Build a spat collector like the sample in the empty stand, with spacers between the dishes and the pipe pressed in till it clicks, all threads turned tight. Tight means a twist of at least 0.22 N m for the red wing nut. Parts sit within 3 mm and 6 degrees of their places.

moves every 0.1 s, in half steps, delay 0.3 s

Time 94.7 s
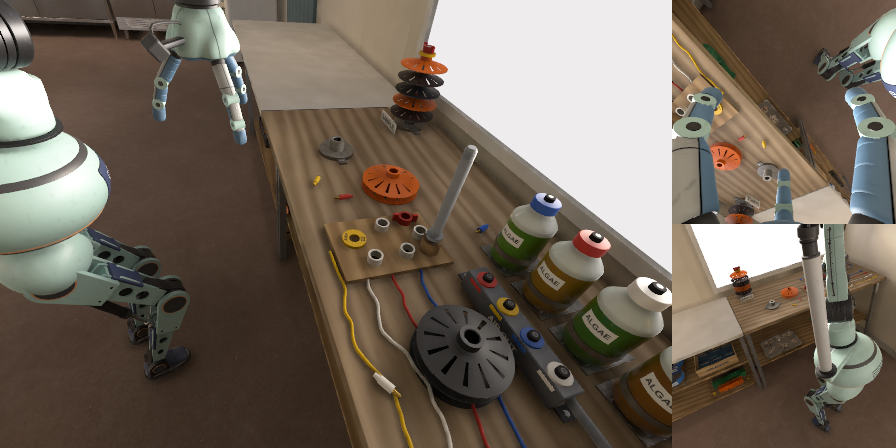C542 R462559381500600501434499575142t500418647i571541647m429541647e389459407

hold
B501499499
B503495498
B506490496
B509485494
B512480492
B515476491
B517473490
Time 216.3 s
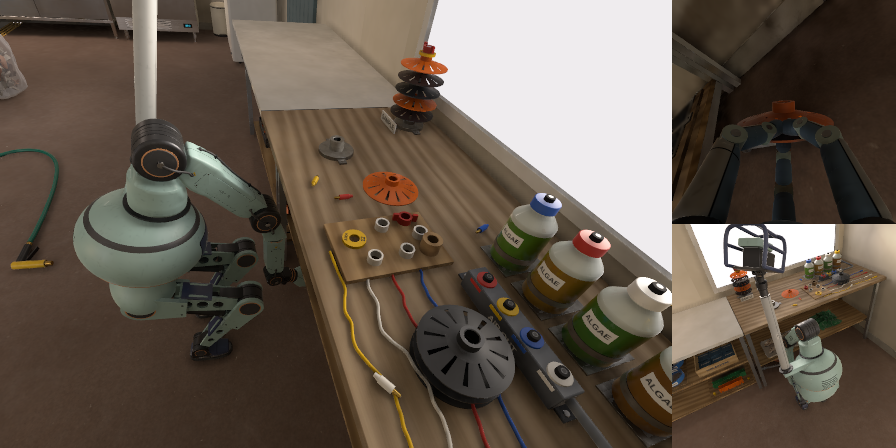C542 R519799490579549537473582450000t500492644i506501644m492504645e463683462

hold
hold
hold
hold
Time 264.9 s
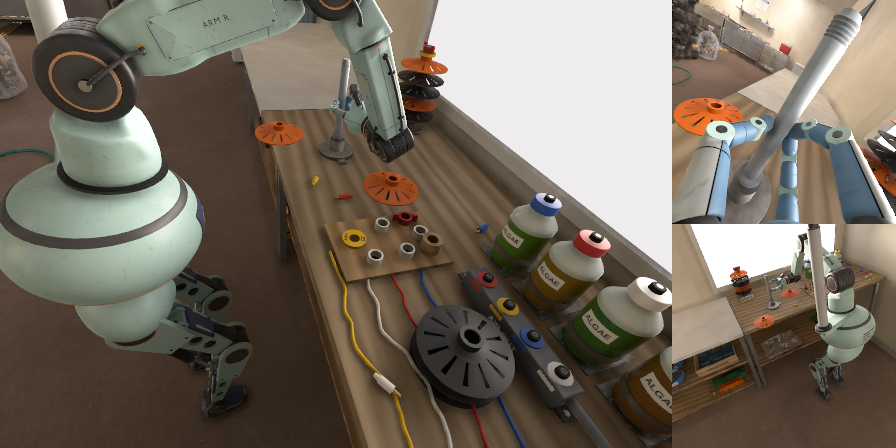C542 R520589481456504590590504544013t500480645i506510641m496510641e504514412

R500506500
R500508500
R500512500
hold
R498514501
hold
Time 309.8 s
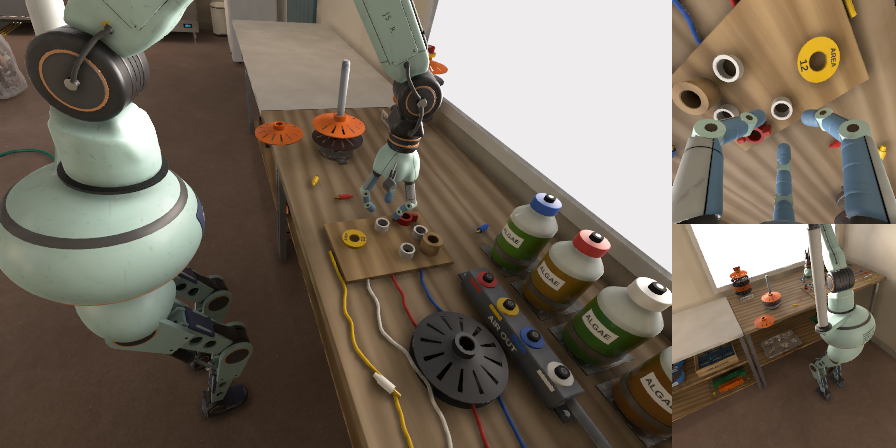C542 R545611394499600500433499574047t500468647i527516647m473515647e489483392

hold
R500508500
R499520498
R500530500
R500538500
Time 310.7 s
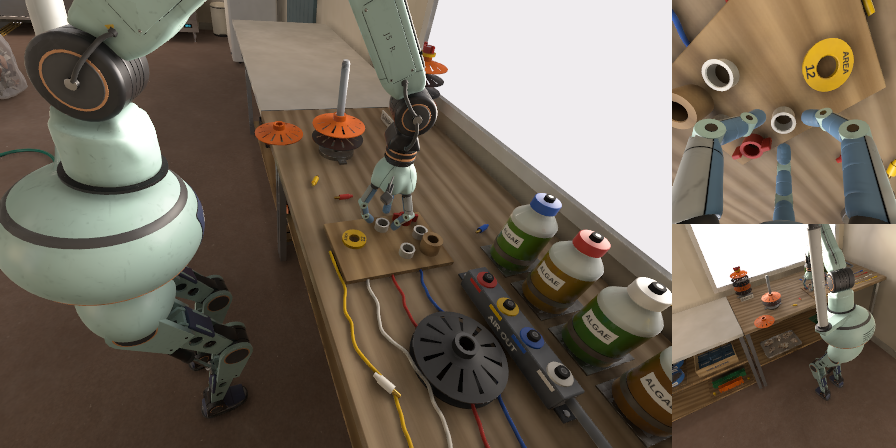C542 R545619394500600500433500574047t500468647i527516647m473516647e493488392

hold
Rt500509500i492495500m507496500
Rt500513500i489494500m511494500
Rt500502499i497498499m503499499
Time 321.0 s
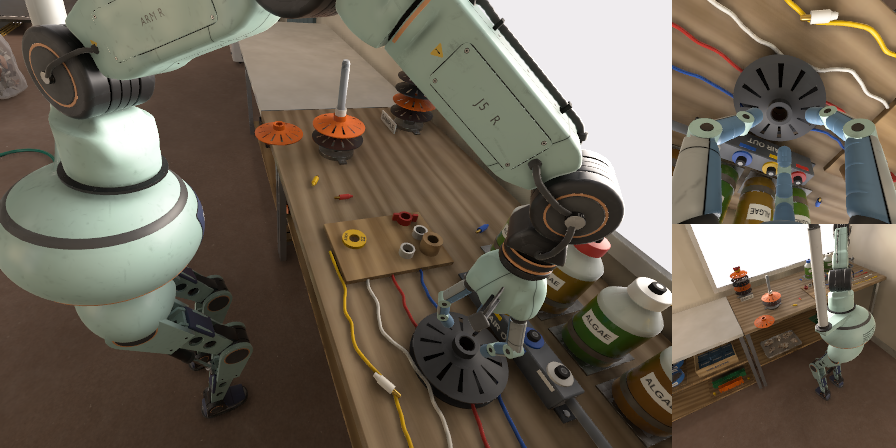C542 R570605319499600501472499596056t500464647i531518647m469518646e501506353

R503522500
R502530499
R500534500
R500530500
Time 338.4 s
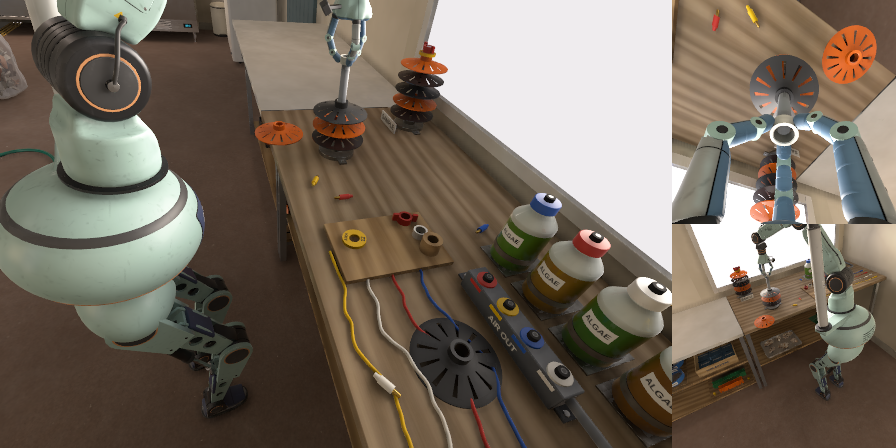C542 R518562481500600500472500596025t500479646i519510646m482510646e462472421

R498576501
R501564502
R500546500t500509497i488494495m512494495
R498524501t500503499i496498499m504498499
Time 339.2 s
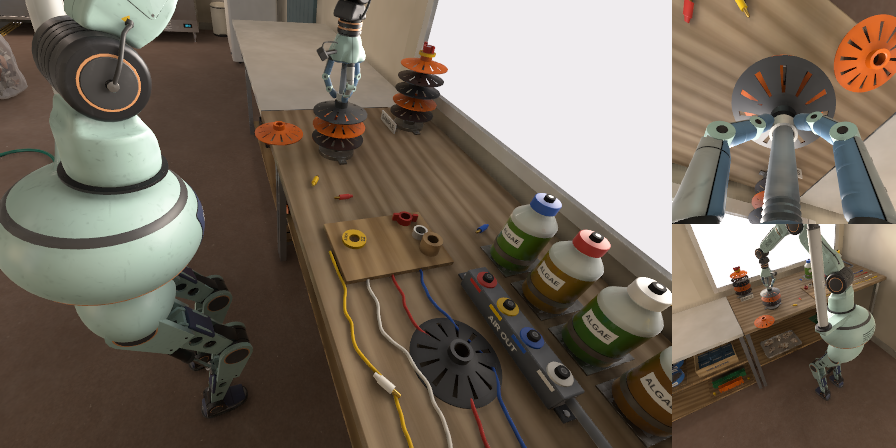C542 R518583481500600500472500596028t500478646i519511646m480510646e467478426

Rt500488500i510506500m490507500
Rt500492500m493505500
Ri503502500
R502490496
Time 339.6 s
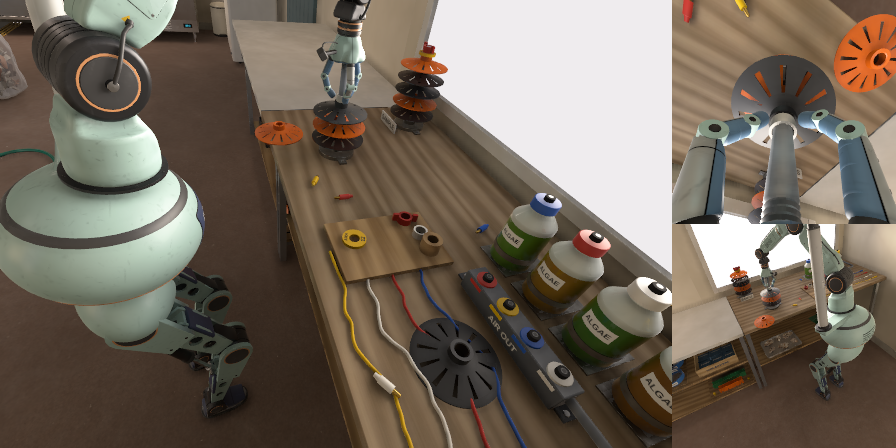C542 R518583481500600500472500596050t500466646i528516646m471516646e467478426

R504474489
R511464464
R520462433
R528468407
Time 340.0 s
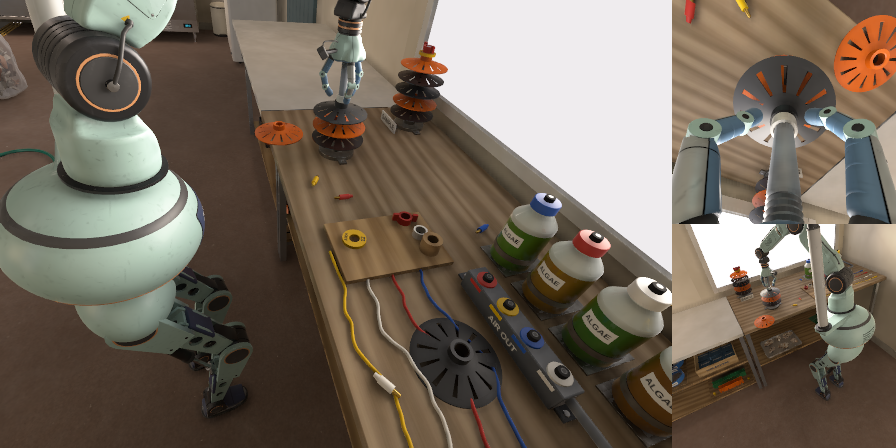C542 R518581480500600500472500596055t500464646i530518646m469518646e466477425

R535474392
R539488384498500501500
R539504384
R539516384
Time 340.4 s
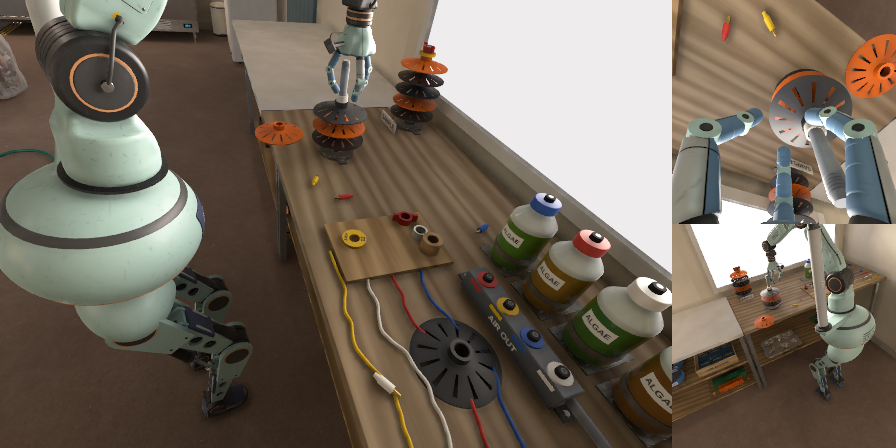C542 R524574461500600501472499596055t500464646i531518646m469518646e464470414

R539522384
R539526384
R538528387
R538530387
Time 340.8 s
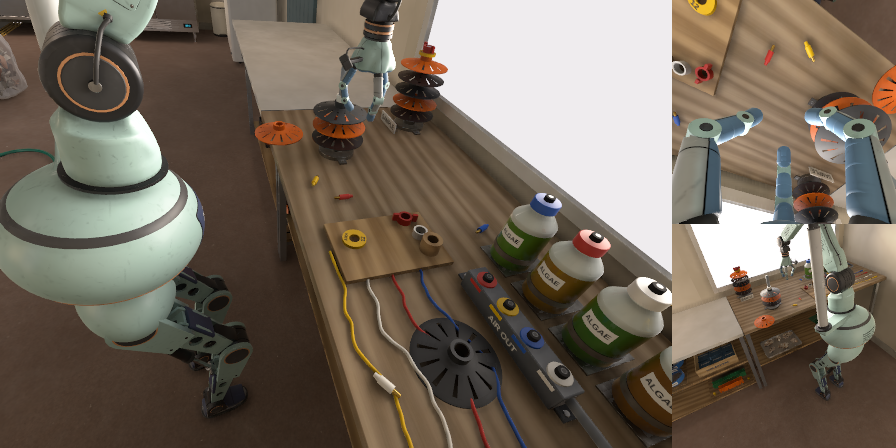C542 R532577435499600501472499596055t500464646i531518646m469518646e466468404

R539530384
R539530384
R540530386
R540530386
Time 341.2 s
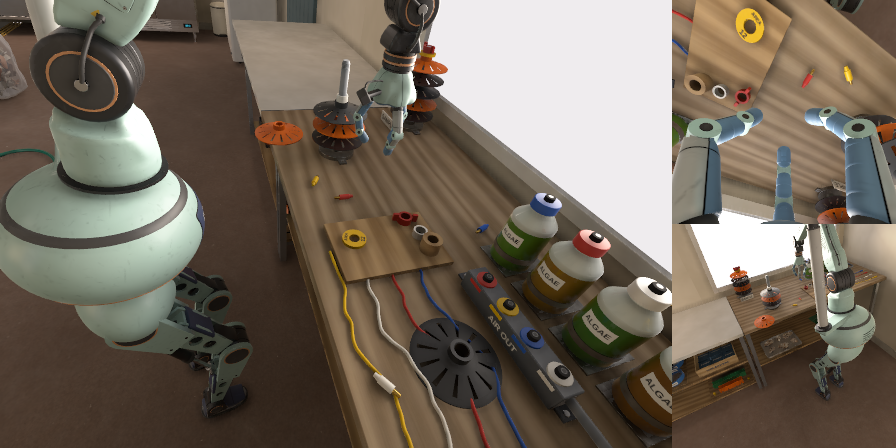C542 R540583410499600501472499596055t500464646i531518646m469518646e472470396

R538528387
R537528385
R537530385
R538530387
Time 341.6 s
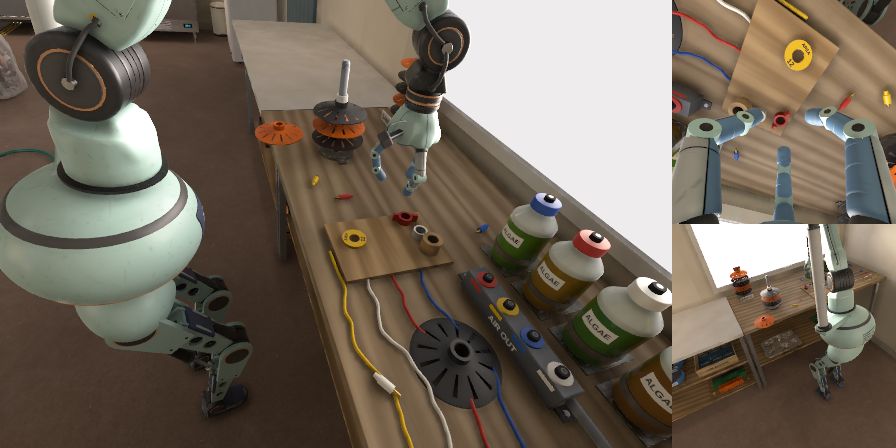C542 R549589384499600501472499596055t500464646i531518646m469518646e481475387

R538530387497500500500
R540530386
R538530387
R537530385
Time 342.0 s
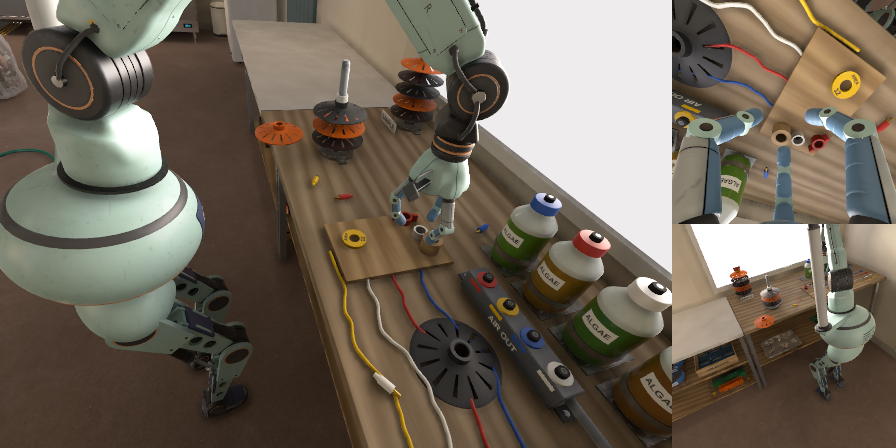C542 R557596359499600501471499596055t500464646i531518646m469518646e490483375

R538530387
R535534399
R529538411
R522536439
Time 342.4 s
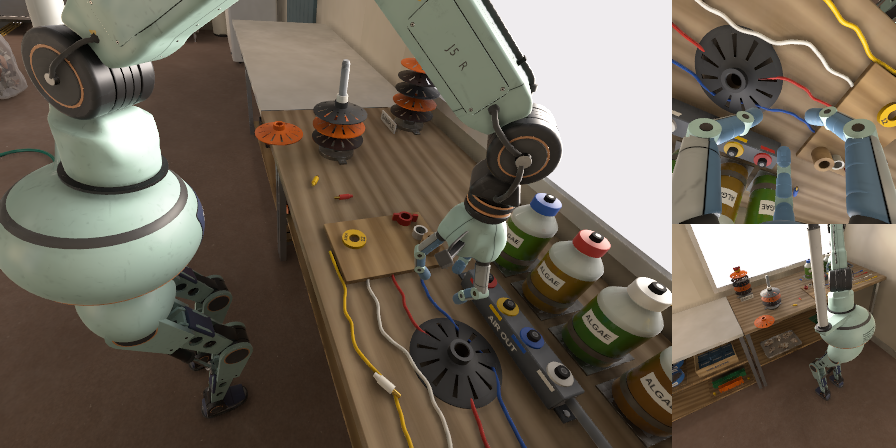C542 R565602334499600501471499596055t500464646i531518646m469518646e497496361

R512532466
R505520486
R500508497
hold
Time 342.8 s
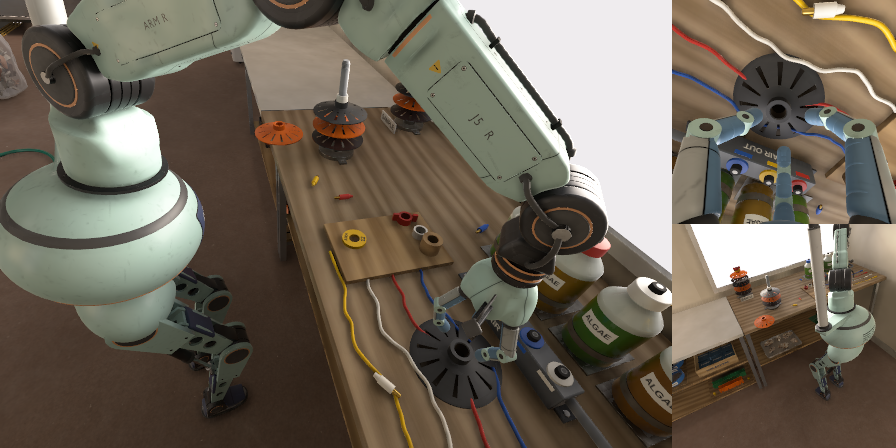C542 R570610319499600500471499596055t500464646i531518646m469518646e502508352

hold
R501516502
R501534502
R501540502
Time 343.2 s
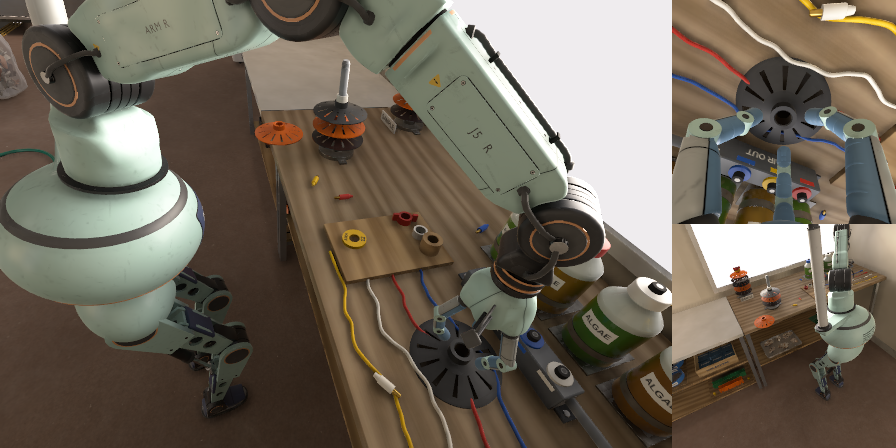C542 R570611319500600500471500596055t500464646i531518646m469518646e502508352

R500538500
R500522500
hold
hold
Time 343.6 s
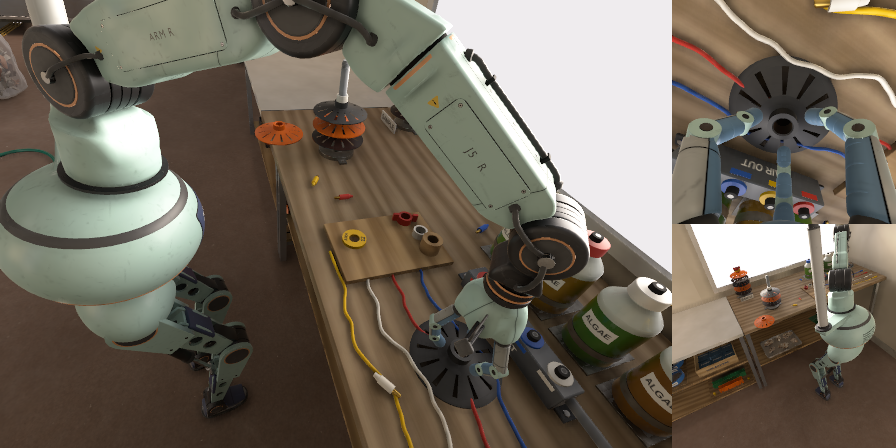C542 R570619319500600500471500596055t500464646i531518646m469518646e504513351

Rt500506500i496497500m505497500
Rt500512500i490494500m510494500
Rt500512500m510494500
Rt500511500i490494500m510494500
Rt500502499i498499499m503499499
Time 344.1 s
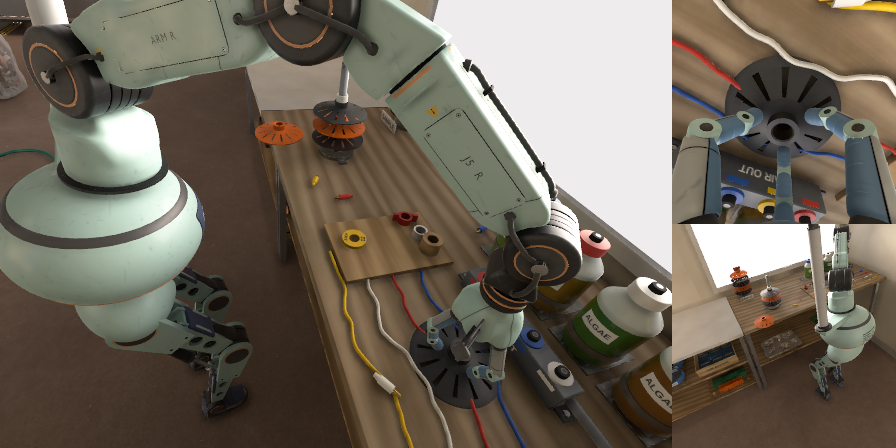C542 R570620319500600500471500596050t500467646i529517646m471517646e504513351

Rt500505497i492496496m508495496
Rt500510495i486492493m514492493
Rt500512495i485491493m516491492
hold
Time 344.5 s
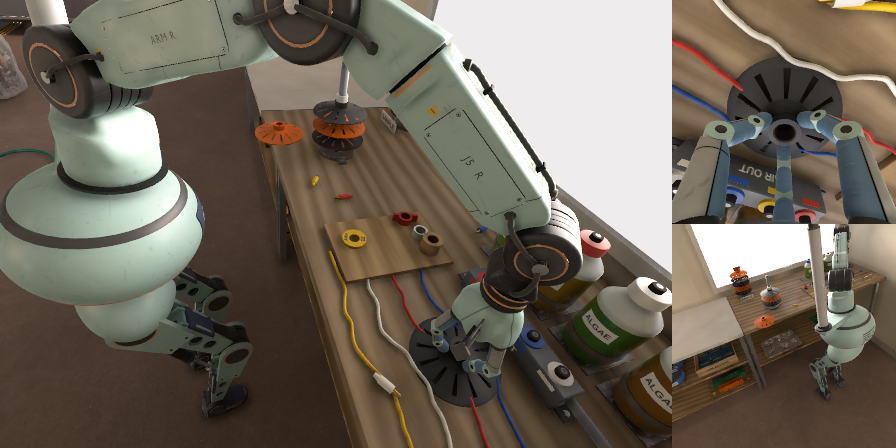C542 R570620319500600500472500596035t500475647i522513647m478513647e504513351

Rm515492493
Ri485493493
Rm514491493
hold
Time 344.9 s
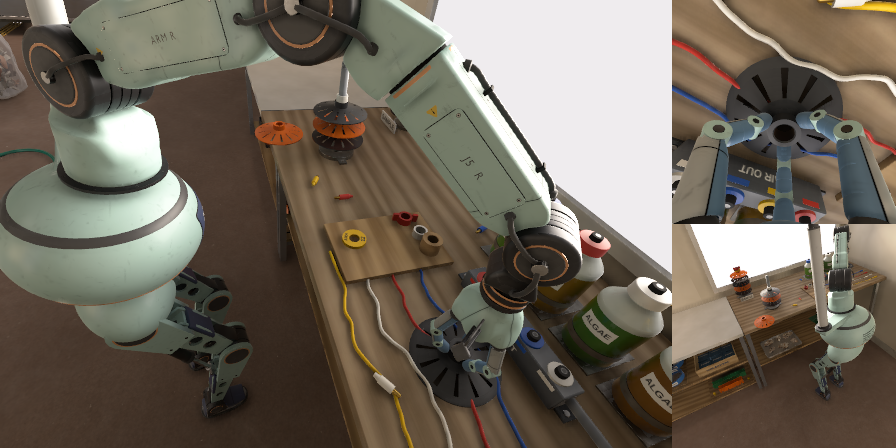C542 R570620319500600500472500596032t500476646i522512646m479512646e504513351

R500496500
R500482500
R500462503
R495438514
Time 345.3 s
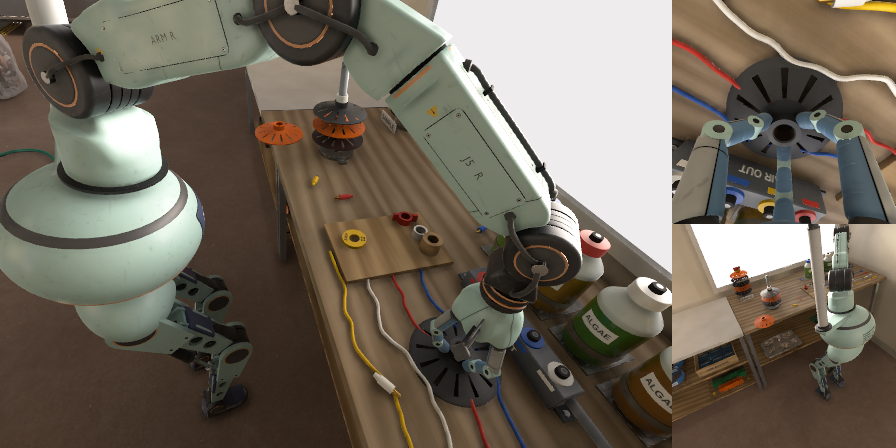C542 R570620319500600500472500596032t500476646i521512646m479512646e504513351

R490420530
R481420561
R472432590
R466444605
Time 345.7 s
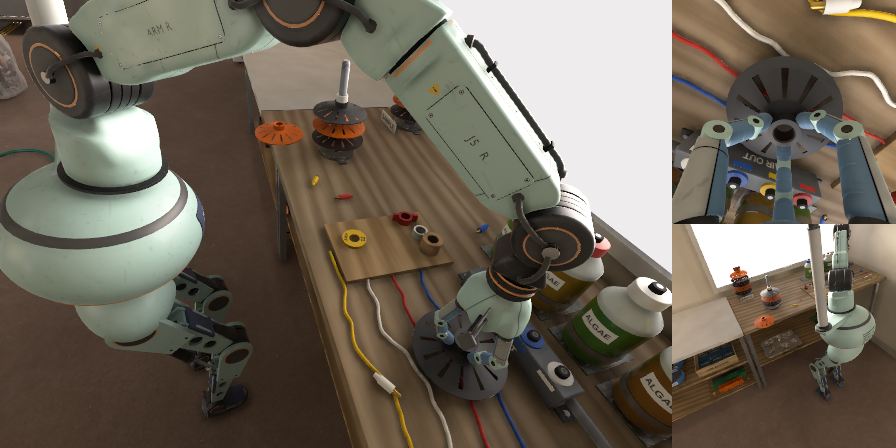C542 R570610321500600500472500596032t500476646i521512646m479512646e500504355

R463452612
R463456612
R463454612
R465454611
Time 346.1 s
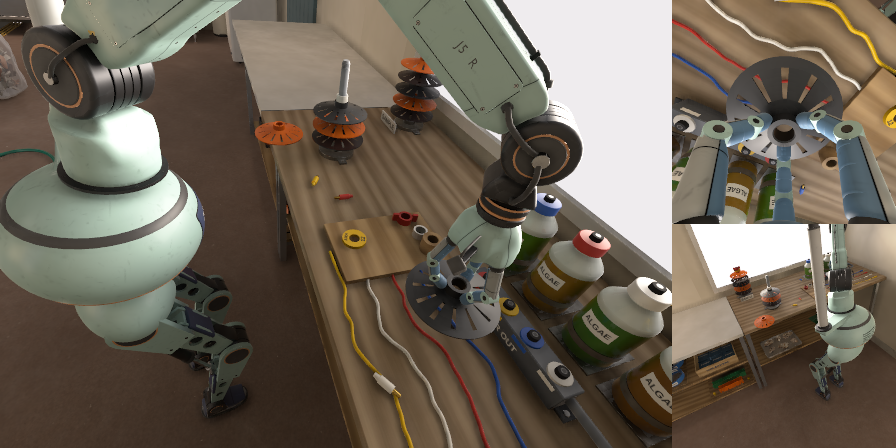C542 R563595341500600499472501596032t500476646i521512646m479512646e492487368

R464454613
R463456612
R463456612
R463454612
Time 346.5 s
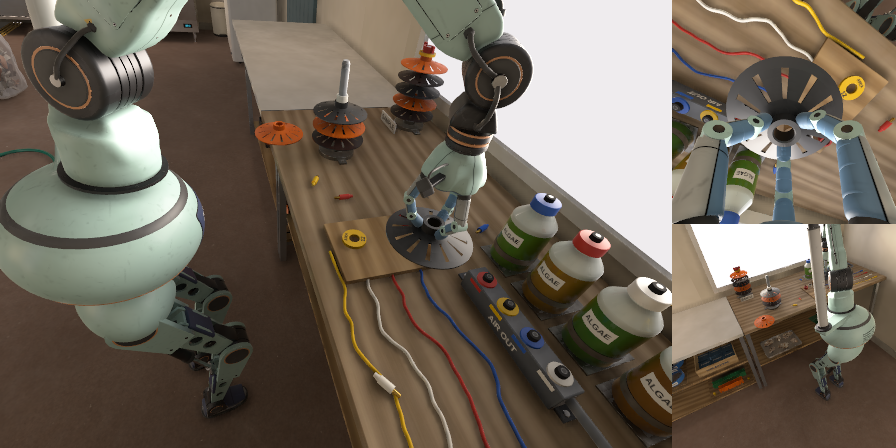C542 R555585366500600499472501596032t500476646i521512646m479512646e482476380

R464454613
R465456611
R465456611
R465456611
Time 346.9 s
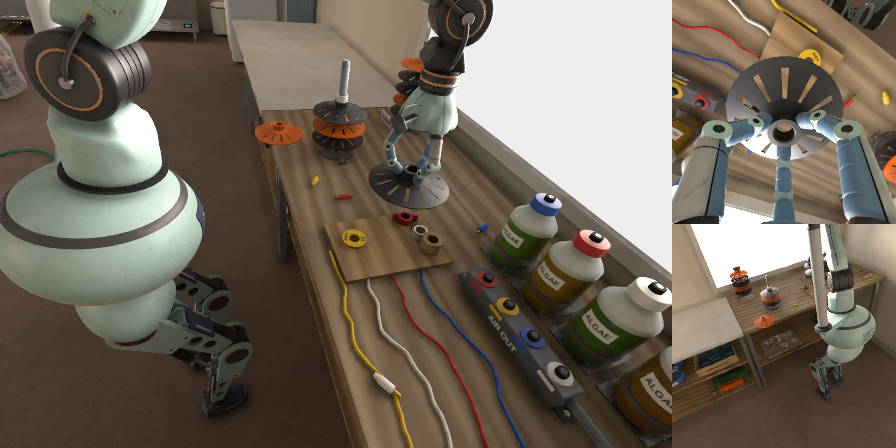C542 R547575390500600499472501596032t500476646i521512646m479512646e472468390

R463456612
R463456612
R465456611
R465456611503500500500
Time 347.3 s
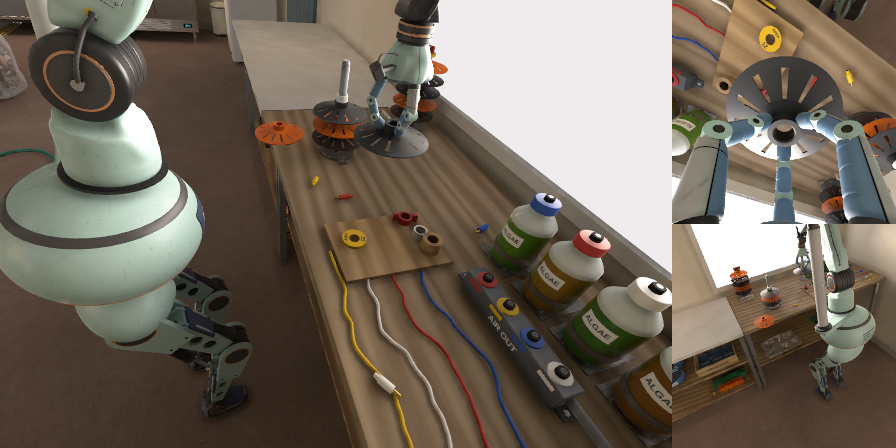C542 R539566415500600499472501596032t500476646i521512646m479512646e464465397

R463458612
R463462615
R463466615
R462478617
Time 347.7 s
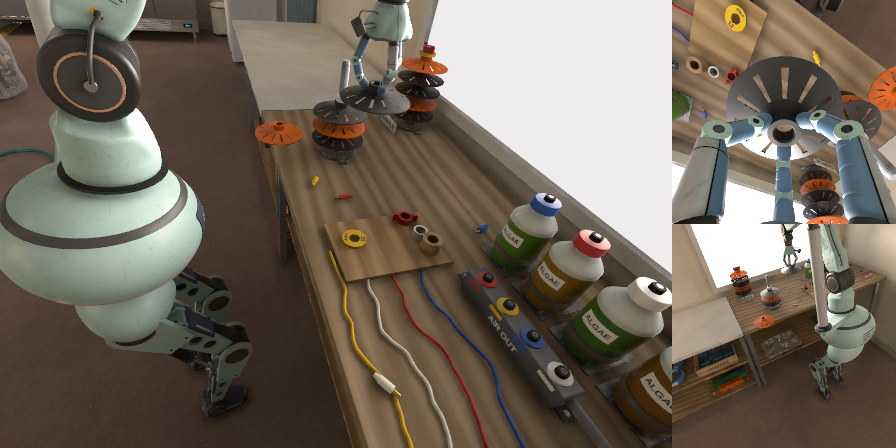C542 R531556439500600499472501596032t500476646i521512646m479512646e459464403

R461490616
R464502606
R470512587
R482522553
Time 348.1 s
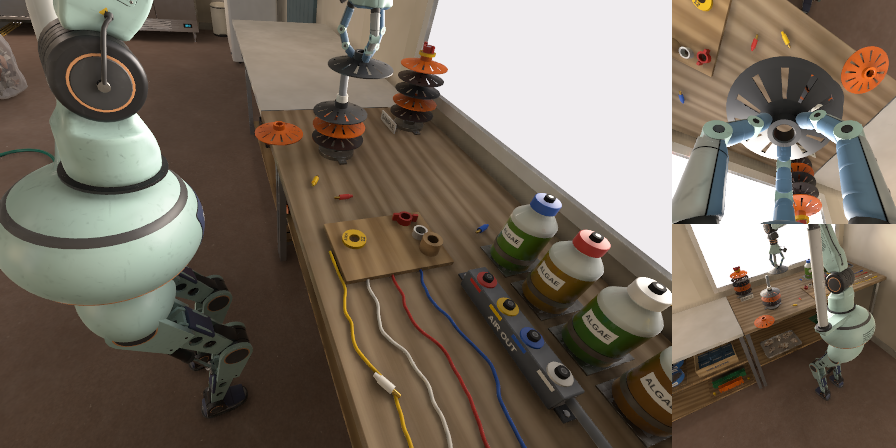C542 R523550465500600499472501596032t500476646i521512646m479512646e459467413

R494528519
R500520503
R500506500
hold
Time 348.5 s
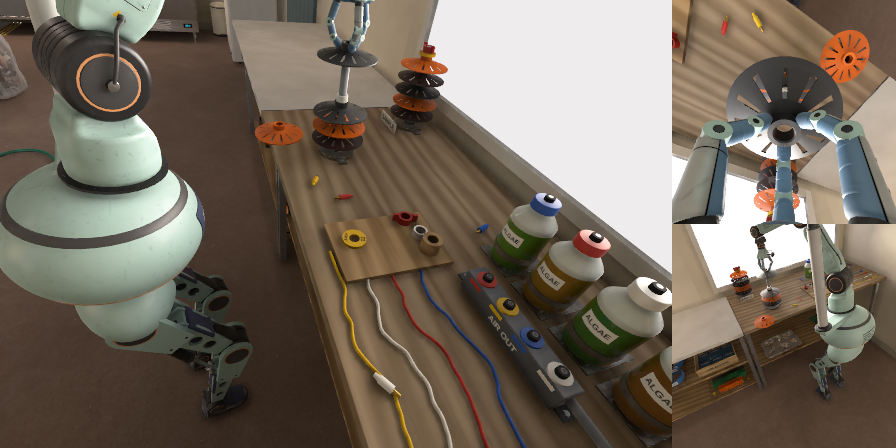C542 R518553481500600499472501596032t500476646i521512646m479512646e461471420

Ri485494493m514491493
R502502499
R502510499
R499518498
R500522500
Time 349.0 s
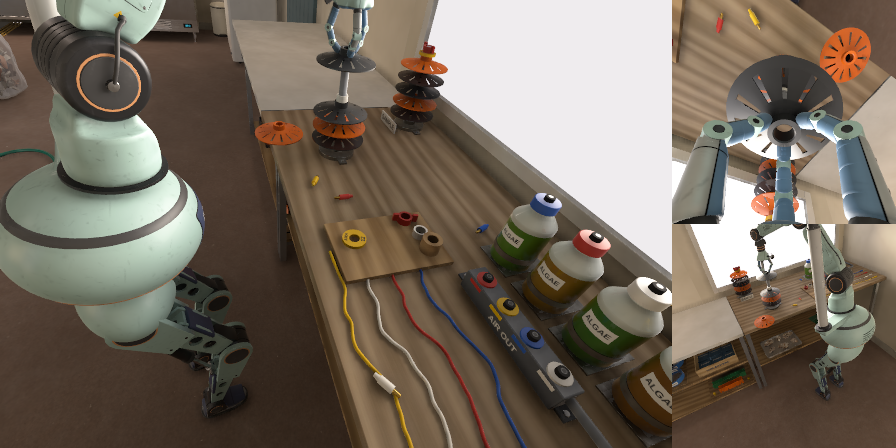C542 R518555481500600500471500596032t500476646i521512645m478512646e461471420

R500526500
R500540500
R501554502
R501564502
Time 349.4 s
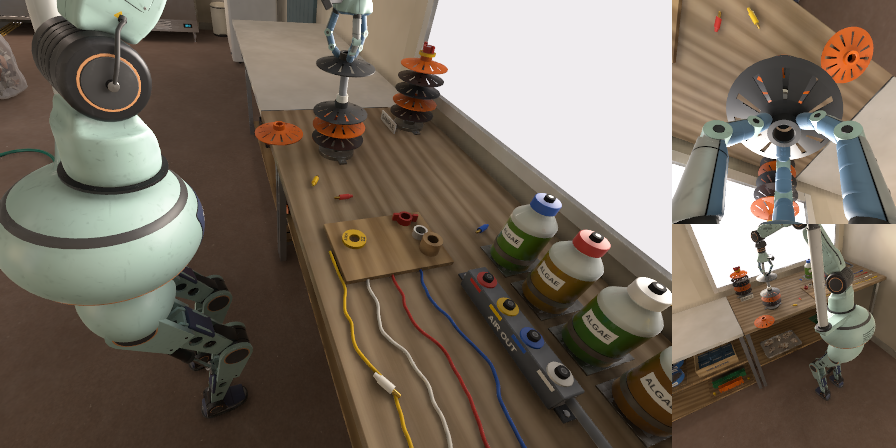C542 R518558481500600500472500596032t500476646i521512645m478511646e462472421

R500566500
R500554500i486493494
R500538500t500509496i490495496m511494495
R500522500t500503499i496498499m504498499
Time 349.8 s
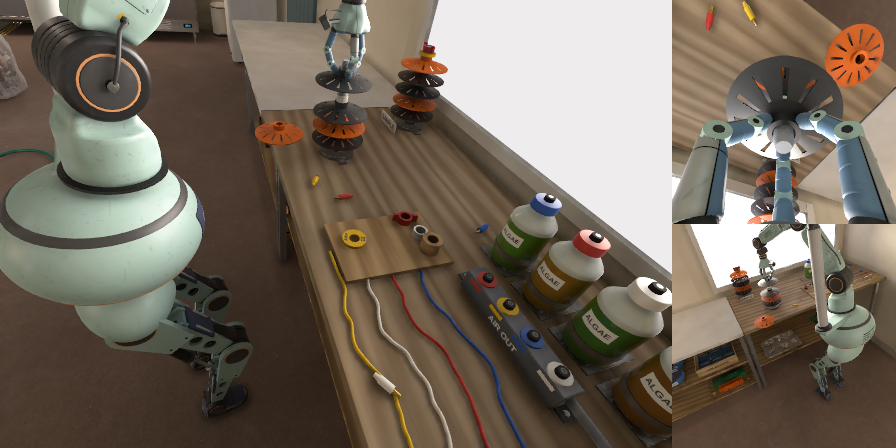C542 R518571481500600500472500596032t500476646i521512645m478511646e464475423

R500510500t500499500i501501500m499500500
Rt500497500i502502500m497501500
Rt500495500i504502500m496502500
Rt500489500i509505500m492505500
